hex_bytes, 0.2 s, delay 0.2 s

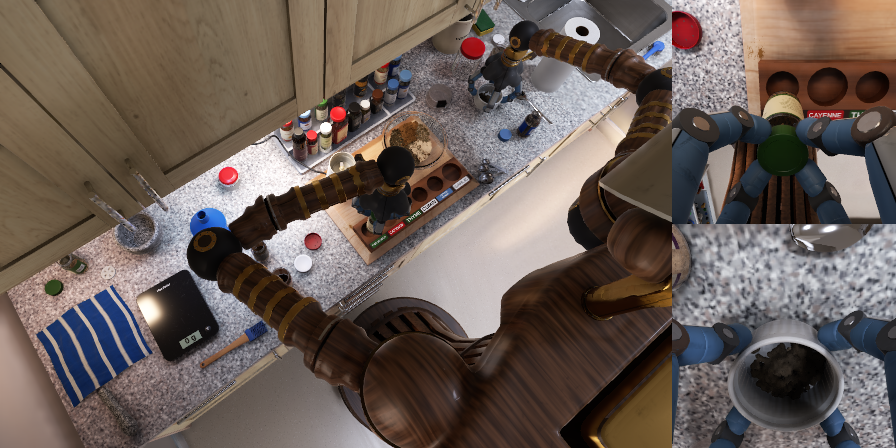R 578 1296 945, 0 100 0, -29 0 -96, 82, tips 0 -49 178, 50 0 178, 0 53 178, -50 1 178. L 155 1126 433, 0 100 0, 15 0 99, 36, tips 0 27 178, 28 0 178, 0 -28 178, -27 0 178. Base. Camera 1333, 3 94 34, 100 -3 0

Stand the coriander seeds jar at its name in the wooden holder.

8008008008008008008EE8007E78038118018068038118057E7800805800800800800800800E41800800800800800800800800800800800800800800800
